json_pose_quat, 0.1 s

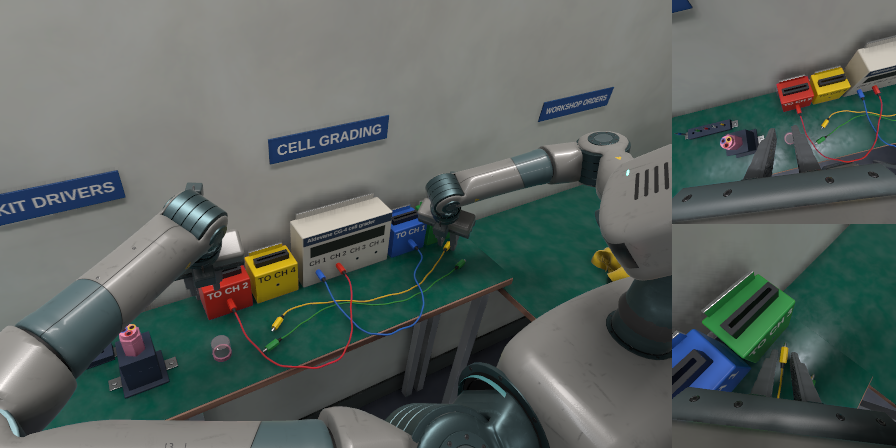R 628 -271 28, 25 -41 -88, -85 -52 0, 23. L 557 374 210, 46 -5 -88, -10 -99 0, 29. Camera -83 455 820, 70 -38 -61, -46 -89 3
{"right": {"position": [0.628, -0.271, 0.028], "rotation": [0.122, 0.845, -0.474, 0.214], "gripper": 0.023}, "left": {"position": [0.557, 0.374, 0.210], "rotation": [0.013, 0.969, -0.049, 0.240], "gripper": 0.029}}

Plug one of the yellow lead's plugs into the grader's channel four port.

{"right": {"position": [0.630, -0.275, 0.017], "rotation": [0.120, 0.845, -0.474, 0.217]}}
